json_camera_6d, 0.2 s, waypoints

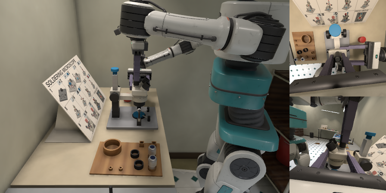R -26 -44 946, 2 55 -84, -100 -4 -4, 70. L -39 -91 896, -5 90 43, -10 -44 89, 36. Base. Camera 535, 3 -90 -43
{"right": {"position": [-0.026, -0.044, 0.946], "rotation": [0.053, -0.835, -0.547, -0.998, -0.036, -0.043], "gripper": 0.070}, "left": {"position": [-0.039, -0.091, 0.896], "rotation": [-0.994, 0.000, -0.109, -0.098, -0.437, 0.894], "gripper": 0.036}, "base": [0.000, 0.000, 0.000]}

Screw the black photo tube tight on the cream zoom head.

{"right": {"position": [-0.026, -0.044, 0.946], "rotation": [0.052, -0.835, -0.548, -0.998, -0.034, -0.044], "gripper": 0.060}, "left": {"position": [-0.038, -0.091, 0.896], "rotation": [-0.851, 0.187, -0.491, -0.523, -0.394, 0.756], "gripper": 0.036}, "base": [0.000, 0.000, 0.000]}
